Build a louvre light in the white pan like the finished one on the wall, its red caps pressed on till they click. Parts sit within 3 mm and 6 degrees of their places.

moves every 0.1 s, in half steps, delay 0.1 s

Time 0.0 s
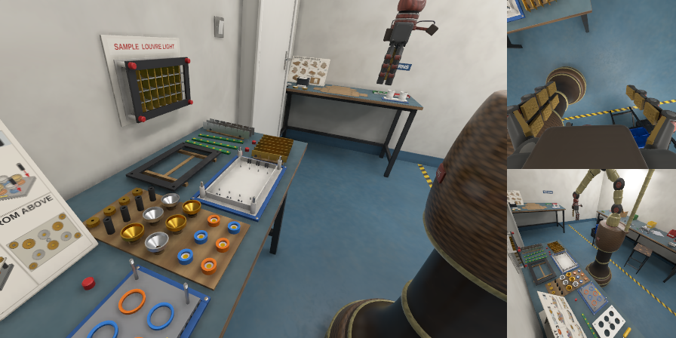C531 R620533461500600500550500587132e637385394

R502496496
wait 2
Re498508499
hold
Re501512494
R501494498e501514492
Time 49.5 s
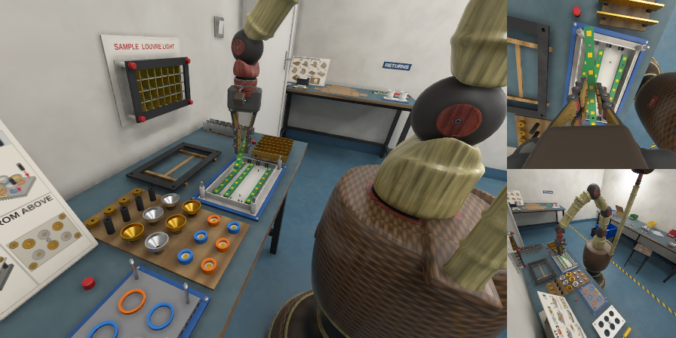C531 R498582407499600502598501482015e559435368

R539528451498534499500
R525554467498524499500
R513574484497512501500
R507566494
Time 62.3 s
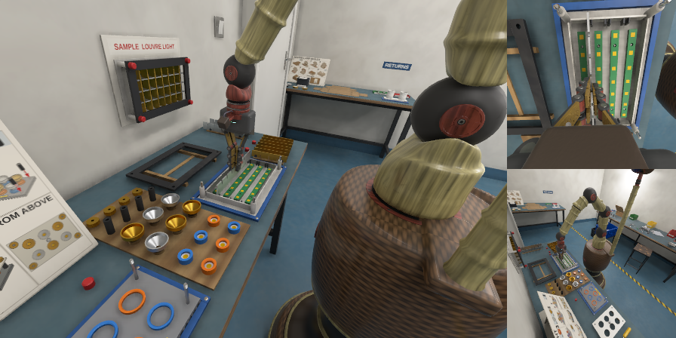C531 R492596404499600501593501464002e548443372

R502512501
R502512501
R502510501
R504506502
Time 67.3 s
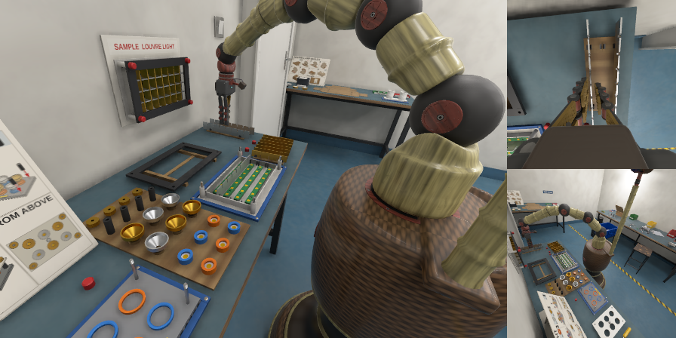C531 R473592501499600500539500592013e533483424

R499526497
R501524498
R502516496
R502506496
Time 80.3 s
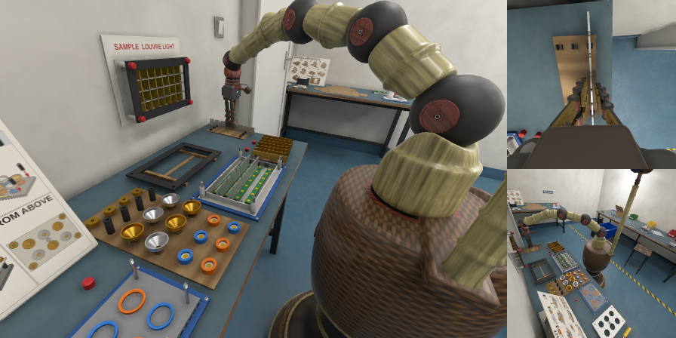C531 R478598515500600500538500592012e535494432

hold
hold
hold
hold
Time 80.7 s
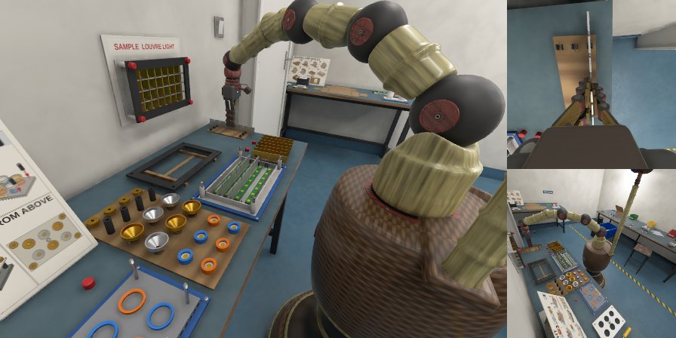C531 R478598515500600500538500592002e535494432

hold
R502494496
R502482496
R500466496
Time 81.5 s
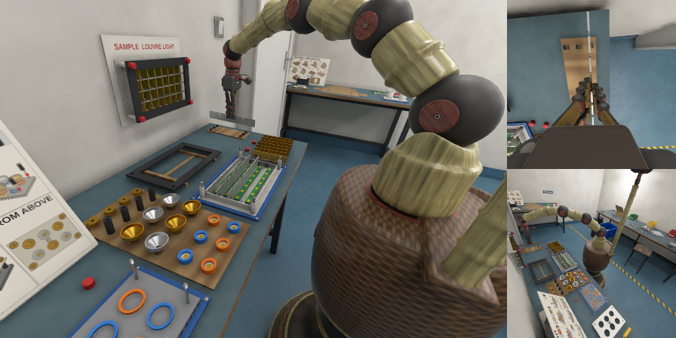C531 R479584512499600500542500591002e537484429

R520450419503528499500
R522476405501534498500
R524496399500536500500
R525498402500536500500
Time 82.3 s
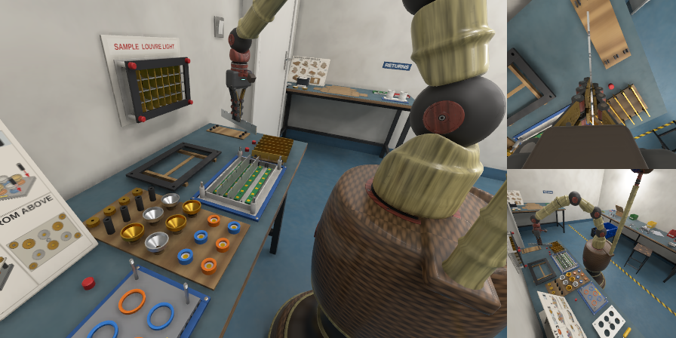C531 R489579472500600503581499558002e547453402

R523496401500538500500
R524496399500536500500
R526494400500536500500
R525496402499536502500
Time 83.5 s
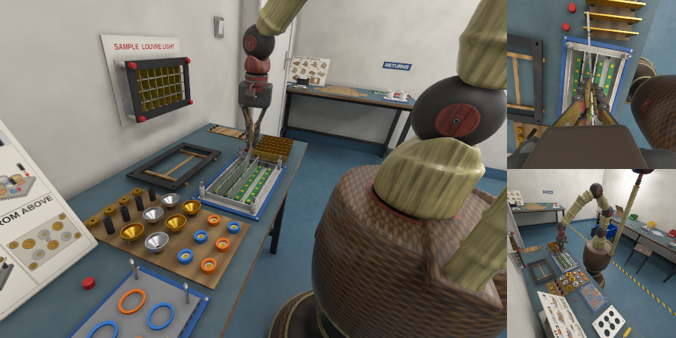C531 R505579408500600506598501479002e565434365

R520536428499528502500
R513556451497518501500
R508556477498510499500
R504538495
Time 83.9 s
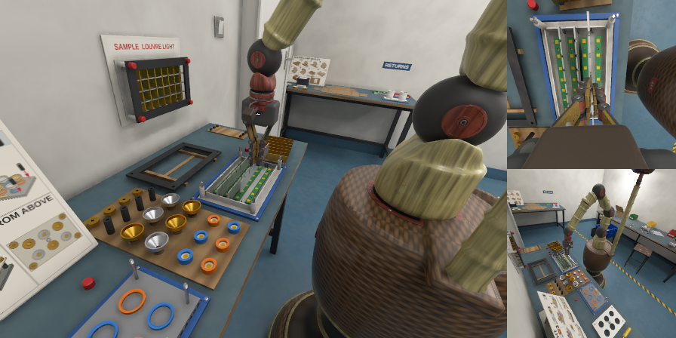C531 R508589397501600505594501465002e562436363

R503516499
hold
hold
hold
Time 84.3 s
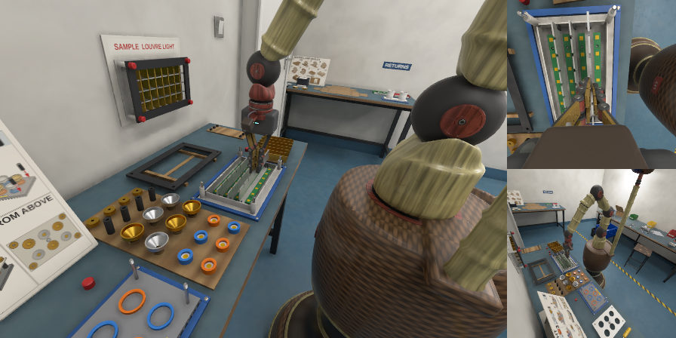C531 R508592396501600505593501464002e561437364

hold
hold
R503496503
R504498506
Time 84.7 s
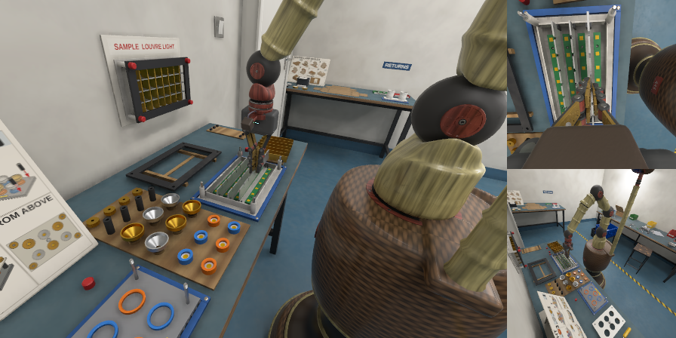C531 R508592397501600505593501464002e560437364

hold
hold
hold
R500502500499500502500
R500506500
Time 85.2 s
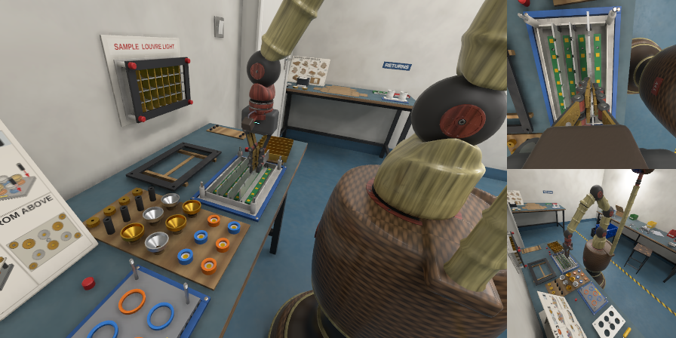C531 R508592397501600505593501465002e560437365

R502510501
R502510501
R501506498
R500500496499500502500
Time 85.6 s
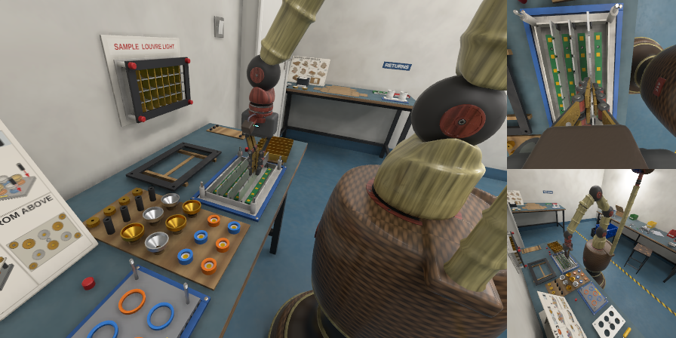C531 R508595397500600505593501464002e558439366

R501500498497500503500
R502502501495500502500
R502502501495500502500
R502504501495500502500
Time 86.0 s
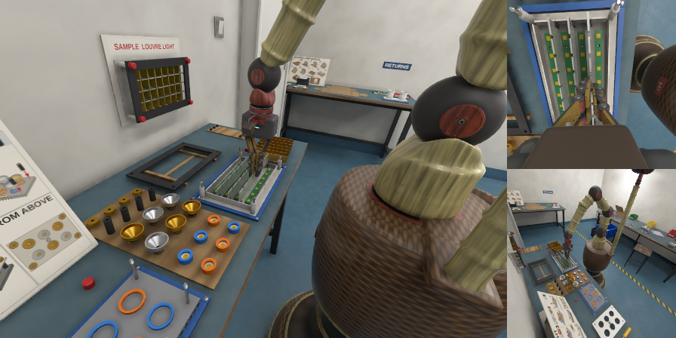C531 R508596397499600502594502465002e558439367

R502508501
R502512501
R502512501
R502510501
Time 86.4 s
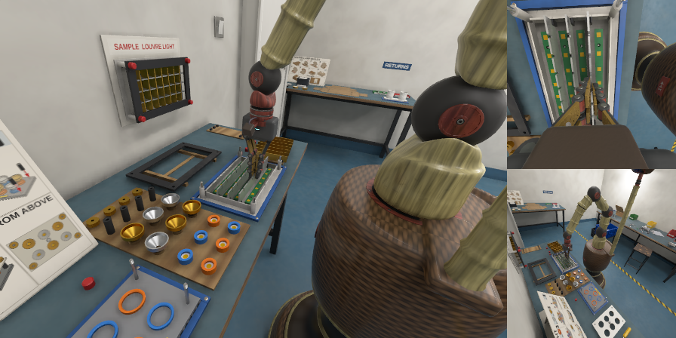C531 R508598397499600500593501464002e556441369

R502506501
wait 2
R502500501500500500510
R502500501500500500507
hold
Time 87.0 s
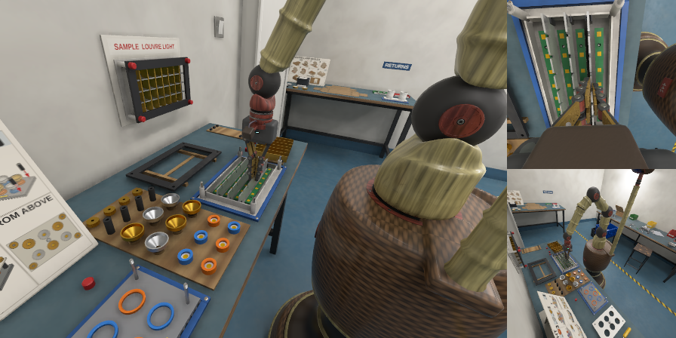C531 R508599397499600500593501464002e555441369

hold
hold
hold
R504488500
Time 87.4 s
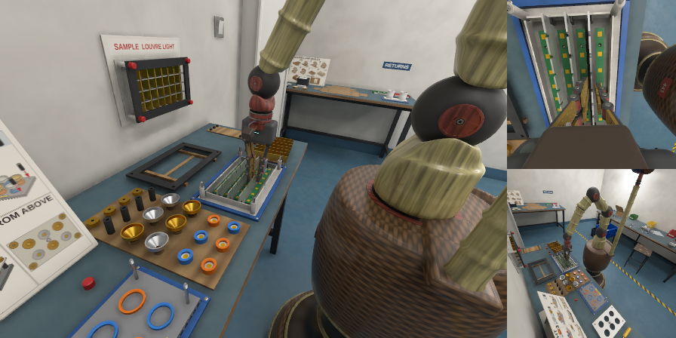C531 R508600397499600500593501464013e555441369

R504474500
R504454502499498502500
R506434507500496500500
R512432523500488500500
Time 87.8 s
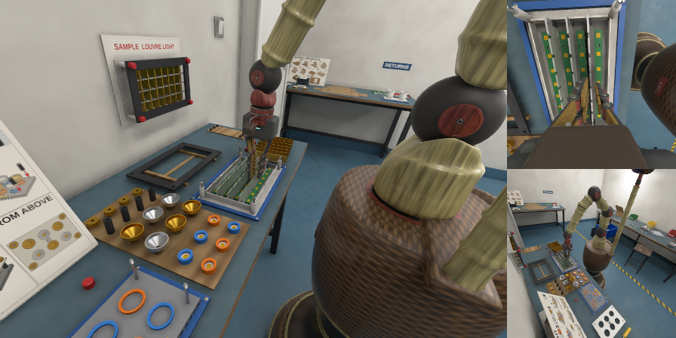C531 R508593398498600500594502465013e562437366

R522448544500476500500
R531470559500466500500
R532486566501464498500
R534496567501464498500
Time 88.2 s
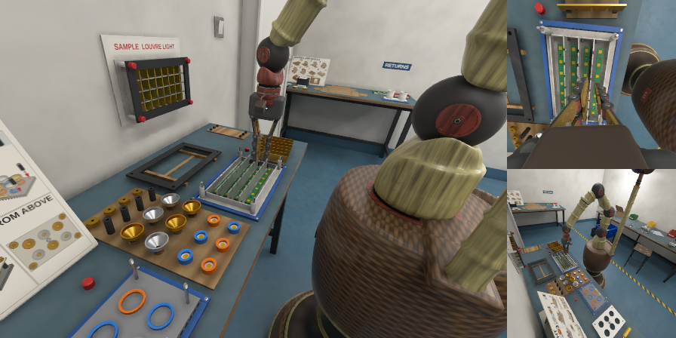C531 R513584407497600500599503484013e567434367

R534498567501462498500
R535498565503462499500
R536498563503462499500
R533498564503464499500
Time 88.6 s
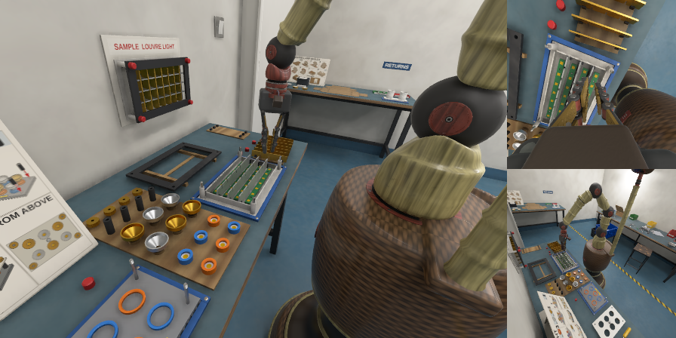C531 R520584422498600500599502512013e568435373

R533498564501464498500
R533500564501462498500
R533498564502462501500
R533498564502464501500
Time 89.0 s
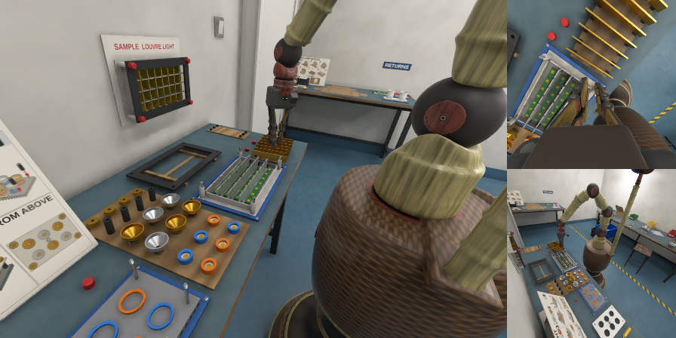C531 R527584436498600499592502539013e569437381

R533496564503464499500
R533498564503462499500
R534498563503462499500
R532498562503464499500
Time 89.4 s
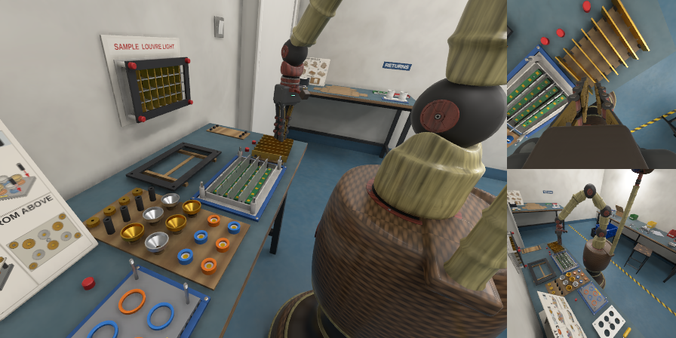C531 R533584450498600500578502563013e570439389

R532496562503464499500
R532496562503464499500
R532496562501464498500
R532498562501462498500
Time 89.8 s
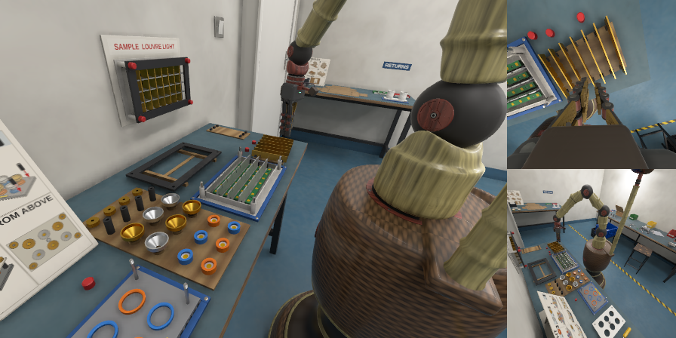C531 R540584464499600500558501581013e572443397

R533498564502462501500
R530508557502466501500
R527530549503472499500
R519542532503480499500
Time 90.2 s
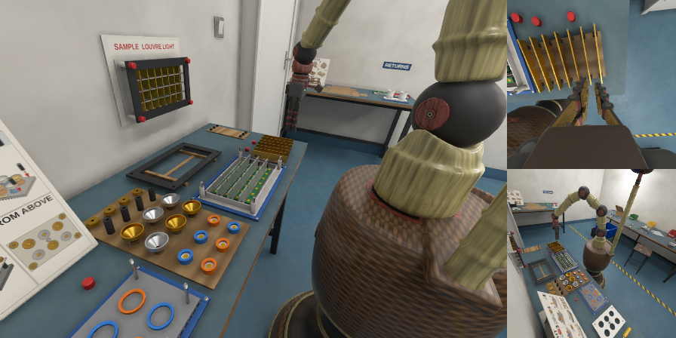C531 R547586478498600499535501594013e573448406

R507538514503490499500
R502524501
hold
R501498498502500501500
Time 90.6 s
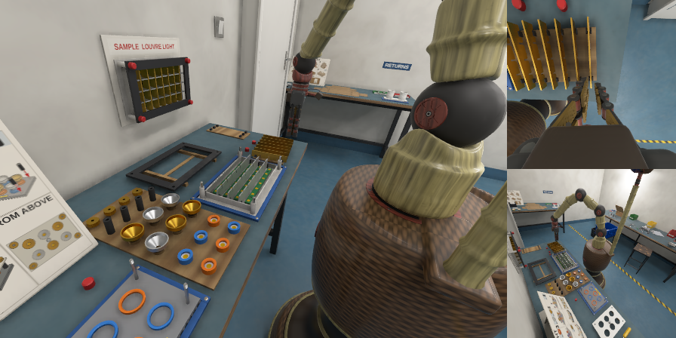C531 R548593481499600500528500596013e573451410

hold
hold
R501508498
R500522496
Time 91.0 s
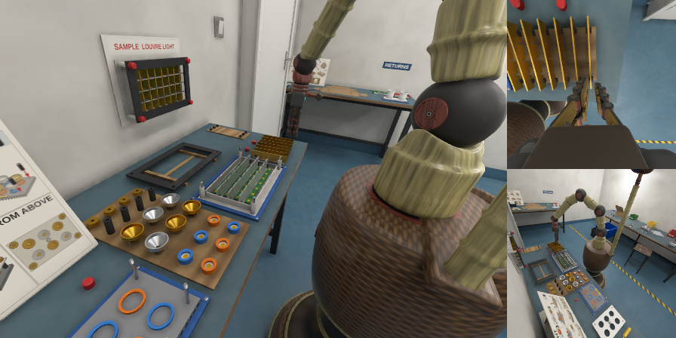C531 R548594482499600501528500596013e573452410

R500530496
R501526498500500500500
R501514498
hold
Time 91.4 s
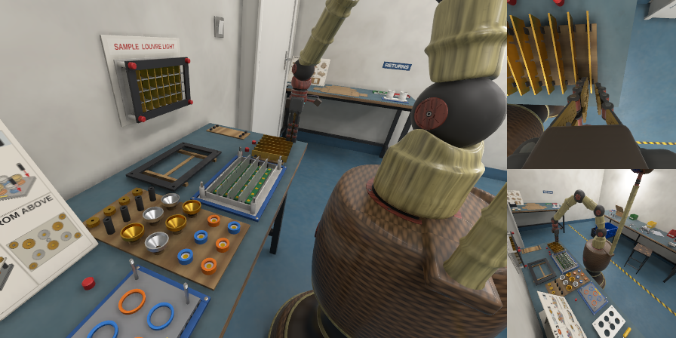C531 R548600481499600500528500596013e572455413

hold
R502496496500500500487
hold
hold
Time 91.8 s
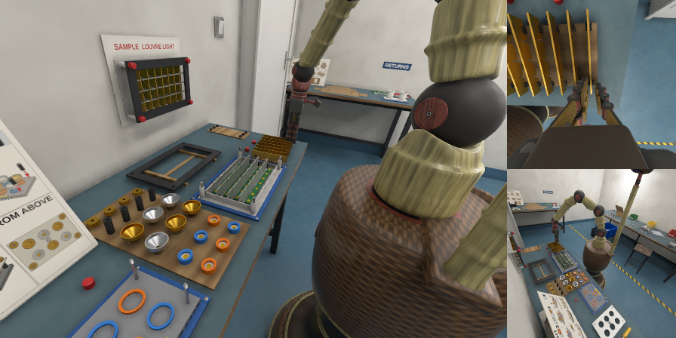C531 R548600481499600500528500596013e572455413

hold
hold
hold
hold
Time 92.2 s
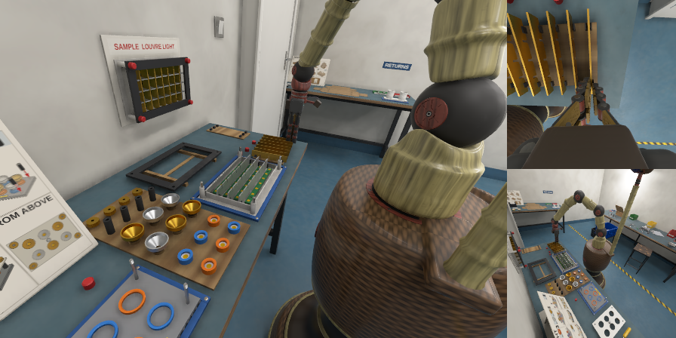C531 R548600481499600500528500596002e572455413

hold
R501494498
R501484498
R501468498
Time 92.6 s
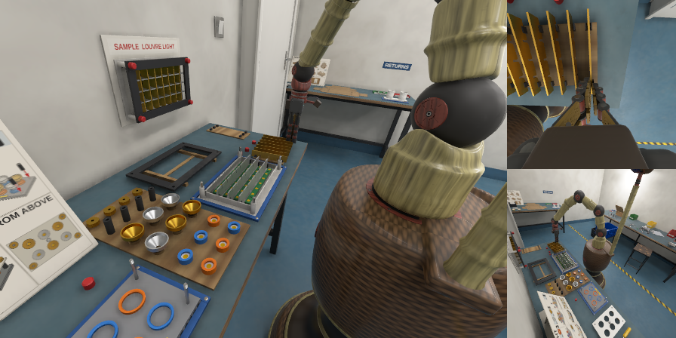C531 R548600481499600500528500596002e572454413

R499448497
R499432493
R491424474
R481426453500502500500
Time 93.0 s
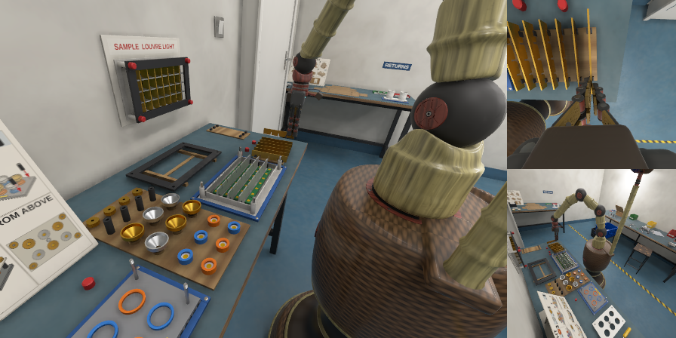C531 R548589480499600501528500596002e574447405

R471450426
R465476411498502499500
R461494404498504499500
R459496404497504501500
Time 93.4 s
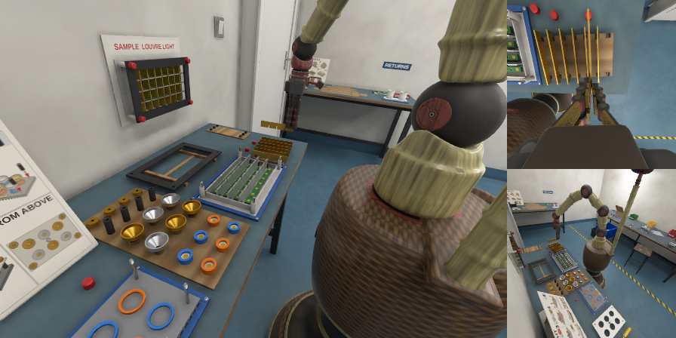C531 R542580464500600501530499596002e573440392

R462498403497504501500
R462498403
R460498402499504502500
R460496402
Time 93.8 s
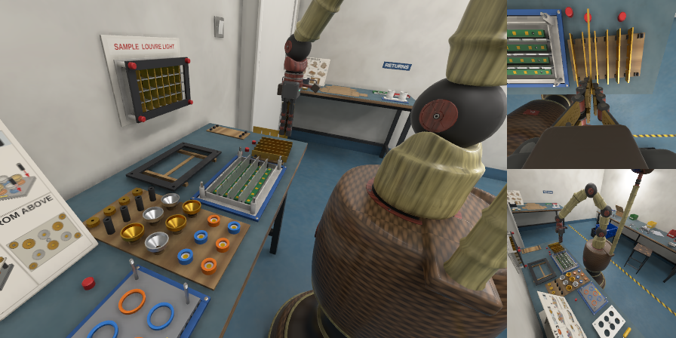C531 R533580444500600501532499595002e572436380

R462498403497504501500
R463504405
R468526423497502501500
R476544444498502504500
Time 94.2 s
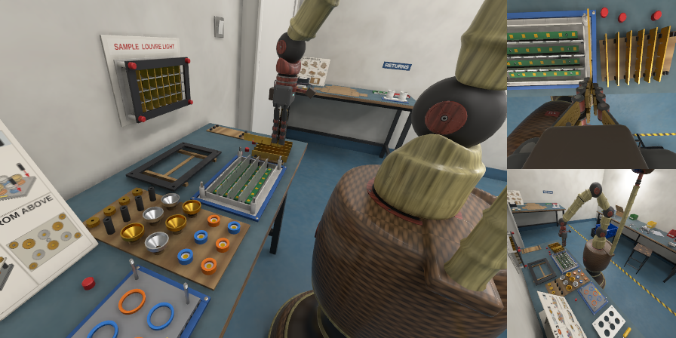C531 R525581424500600501534499594002e570434371

R489546469
R498534488
R501516498
R500502500500500500500
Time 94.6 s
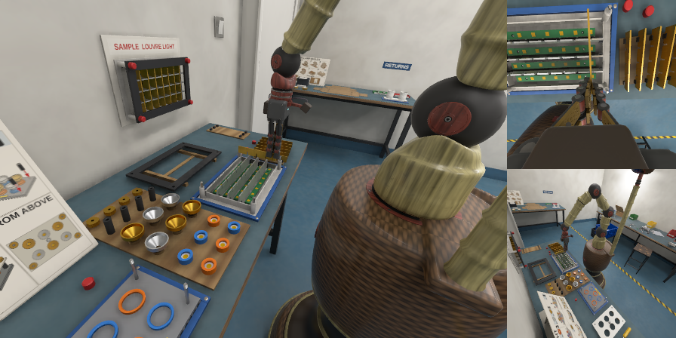C531 R523590418499600500535501594002e567437374

hold
hold
R503498499
hold
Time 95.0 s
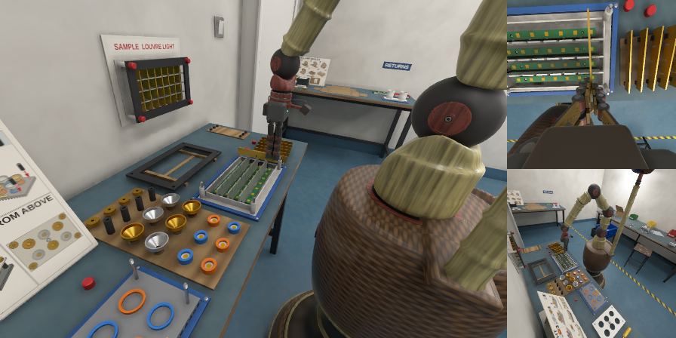C531 R522590418499600500535501594002e566437374

R503498499
R503498499
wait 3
R501500498
R501506498501500498500
R500512500
R502516501
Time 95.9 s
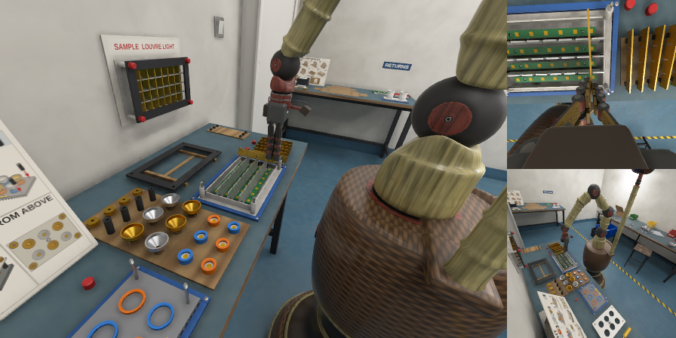C531 R522592418500600500535500594002e565438375

R503518499
R503518499
R503518499
R503516499
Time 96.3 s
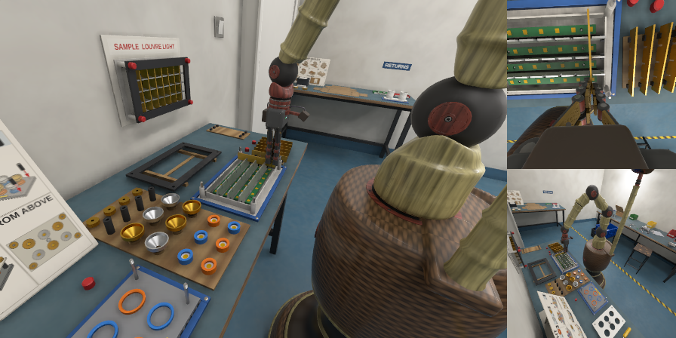C531 R522596418500600500535500594002e563440377

R501508498
hold
hold
R502498501
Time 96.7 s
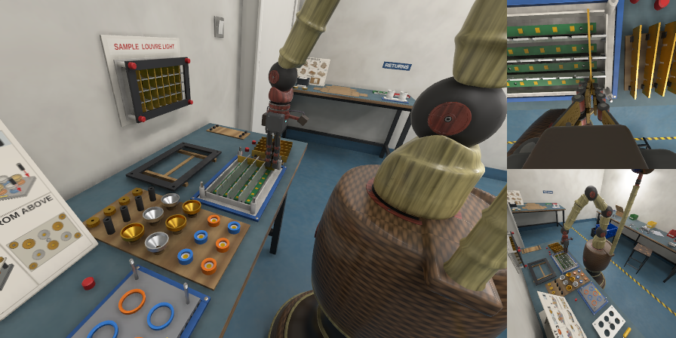C531 R522598417500600500535500594002e562441378

R502498501500500500510
R502498501500500500507
hold
hold
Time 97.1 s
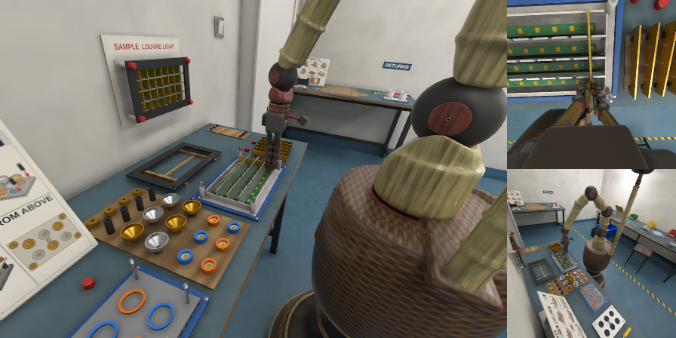C531 R522598418500600500535500594002e562441378

hold
R501496498
R501494498
R503484499
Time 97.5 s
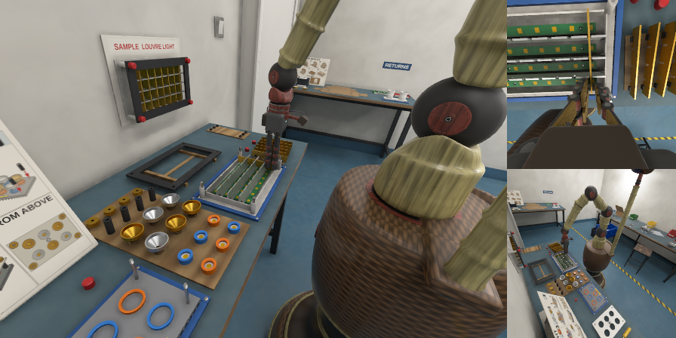C531 R522598418500600500535500594013e562441378

R502470501
R505450504
R508438512
R517444540
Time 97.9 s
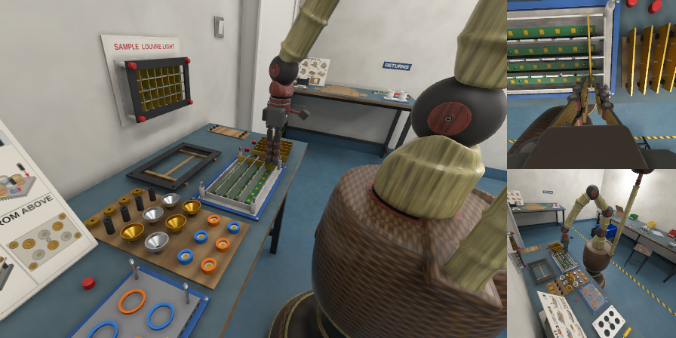C531 R523591418500600500535500594013e567436373

R531460568498498499500
R538480588498496499500
R540494594500496500500
R543498593502496501500
